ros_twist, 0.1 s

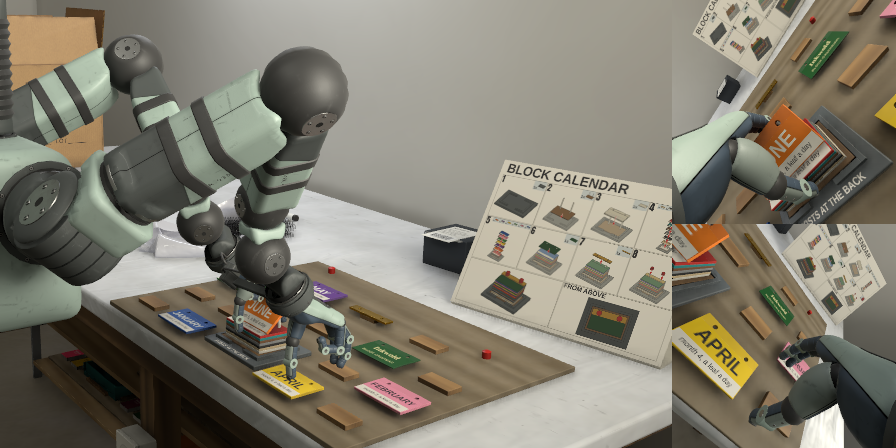R 408 -218 68, 1 0 -100, 100 -1 1, 66, tips 12 0 104, 20 78 105, 6 79 105, -8 34 55. L 454 -12 60, 3 2 -100, -100 0 -3, 66, tips 13 -2 105, 19 -81 105, 5 -80 106, -8 -33 49. Base. Camera -303 -1130 566, 61 75 -25, 78 -62 4

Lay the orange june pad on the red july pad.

right_twist: {linear: {x: 0.000, y: 0.000, z: 0.000}, angular: {x: 0.00, y: 0.00, z: 0.00}}
right_gripper: {position: 0.066}
right_thumb: {thumb_x: 0.000, thumb_y: 0.000, thumb_z: 0.000}
right_index: {index_x: 0.000, index_y: 0.000, index_z: 0.000}
right_middle: {middle_x: 0.000, middle_y: 0.000, middle_z: 0.000}
right_ring: {ring_x: 0.000, ring_y: 0.000, ring_z: 0.000}
left_twist: {linear: {x: 0.000, y: -0.003, z: 0.031}, angular: {x: 0.00, y: 0.00, z: 0.00}}
left_gripper: {position: 0.068}
left_thumb: {thumb_x: 0.000, thumb_y: 0.000, thumb_z: 0.000}
left_index: {index_x: 0.000, index_y: 0.000, index_z: 0.000}
left_middle: {middle_x: 0.000, middle_y: 0.014, middle_z: 0.004}
left_ring: {ring_x: -0.004, ring_y: -0.002, ring_z: 0.010}
cmd_vel: {linear: {x: 0.000, y: 0.000}, angular: {z: 0.00}}
